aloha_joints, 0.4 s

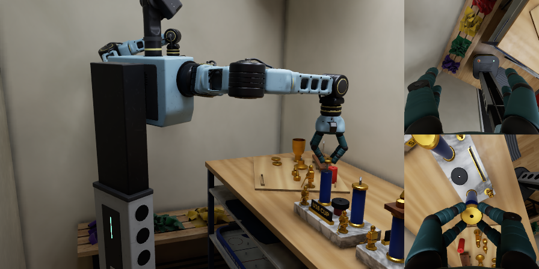R joints 79 122 -85 109 -86 83 45, 242 -581 190, 1 0 -100, -53 85 -1, 18, tips 19 -17 130, 19 17 130, -19 17 130, -19 -17 130. L joints 117 66 -90 122 -68 105 -32, 368 241 343, 0 0 -100, 0 -100 0, 112, tips 19 66 131, 19 -66 131, -19 -66 131, -19 66 131. Torso joints 788. Base. Camera -836 -1069 534, 71 67 -23, 68 -73 -1
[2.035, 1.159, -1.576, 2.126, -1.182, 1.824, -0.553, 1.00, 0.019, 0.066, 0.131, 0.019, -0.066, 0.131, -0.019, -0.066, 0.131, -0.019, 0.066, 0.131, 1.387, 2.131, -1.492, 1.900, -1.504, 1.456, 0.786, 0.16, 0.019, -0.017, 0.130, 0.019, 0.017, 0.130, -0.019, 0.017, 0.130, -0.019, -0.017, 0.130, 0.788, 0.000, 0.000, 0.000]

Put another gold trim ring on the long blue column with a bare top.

[2.035, 1.158, -1.576, 2.125, -1.182, 1.824, -0.554, 1.00, 0.019, 0.066, 0.131, 0.019, -0.066, 0.131, -0.019, -0.066, 0.131, -0.019, 0.066, 0.131, 1.383, 2.130, -1.500, 1.903, -1.507, 1.445, 0.791, 0.03, 0.018, -0.013, 0.129, 0.020, 0.011, 0.128, -0.018, 0.011, 0.128, -0.018, -0.011, 0.128, 0.788, 0.000, 0.000, 0.000]
